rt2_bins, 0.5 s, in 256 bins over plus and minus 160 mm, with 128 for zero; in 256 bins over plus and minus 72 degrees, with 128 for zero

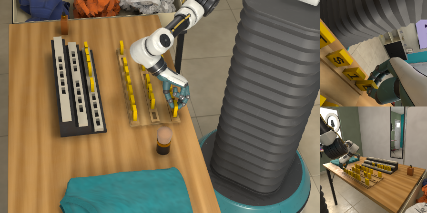R 374 -231 61, 35 27 -90, -63 78 -1, 6, tips 15 36 124, 24 58 125, 6 57 126, -9 41 57, -21 41 52. Base. Camera 1541 267 1322, -64 -30 -71, -48 87 6

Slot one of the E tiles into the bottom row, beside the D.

0 138 93 194 128 128 80 255 128 128 128 128 127 128 128 128 128 128 130 127 128 128 128 128 128 128
